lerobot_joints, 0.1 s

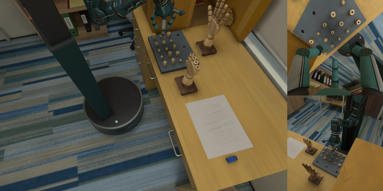R joints 39 -1 124 20 -87 154, 360 -177 927, 1 0 -100, -99 13 -1, 51, tips 0 -34 153, 29 17 152, -29 17 152. Torso joints 753. Base. Camera -136 -719 1512, 26 41 -87, 81 -59 -3
{"j1.pos": 39.0, "j2.pos": -1.2, "j3.pos": 124.0, "j4.pos": 20.0, "j5.pos": -86.9, "j6.pos": 153.8, "grip.pos": 34, "thumb_x.pos": 0.0, "thumb_y.pos": -34.3, "thumb_z.pos": 152.6, "index_x.pos": 29.0, "index_y.pos": 16.7, "index_z.pos": 152.3, "middle_x.pos": -29.0, "middle_y.pos": 16.8, "middle_z.pos": 152.1, "t1.pos": 752.6, "forward.pos": 0.0, "left.pos": 0.0, "turn_left.pos": 0.0}

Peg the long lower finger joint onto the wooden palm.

{"j1.pos": 29.4, "j2.pos": -5.9, "j3.pos": 122.1, "j4.pos": 16.7, "j5.pos": -79.1, "j6.pos": 156.7, "grip.pos": 35, "thumb_x.pos": 0.0, "thumb_y.pos": -35.0, "thumb_z.pos": 152.8, "index_x.pos": 28.7, "index_y.pos": 16.5, "index_z.pos": 151.6, "middle_x.pos": -29.5, "middle_y.pos": 16.6, "middle_z.pos": 152.2, "t1.pos": 752.6, "forward.pos": 0.2, "left.pos": 0.0, "turn_left.pos": 0.0}
